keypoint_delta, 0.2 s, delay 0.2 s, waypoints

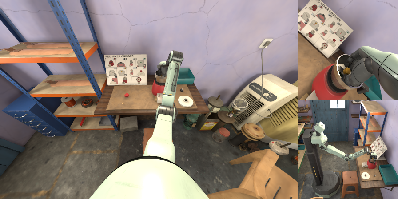R 109 465 735, -2 99 13, -20 -13 97, 28, tips 19 33 149, 31 80 150, 8 80 150, -13 48 80. Base. Head 0 46. Camera 665, 0 72 69, 100 0 0

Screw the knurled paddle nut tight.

R510499504501500507464501480t500503500i500496500m500496500r500500500 B500500500 E499500
